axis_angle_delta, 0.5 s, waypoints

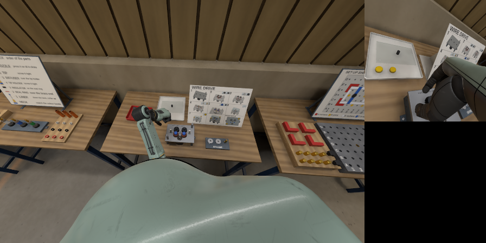R 579 -120 178, 1 1 -100, 35 -94 0, 15, tips 20 32 148, 20 80 150, 8 52 90, -13 48 80. Base. Head -26 56. Camera 94 -31 887, 50 -25 -83, -44 -90 0

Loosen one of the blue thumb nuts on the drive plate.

position: -8.1 -5.5 -1.8; rotation: -0.01 0.04 -1.00 16.8; gripper: 1.5; thumb: 0.0 0.0 0.0; index: 0.0 0.0 0.0; middle: 0.0 0.0 -0.1; ring: 0.0 0.0 0.0
base: 0.0 0.0 0.0
head: 0.2 0.0
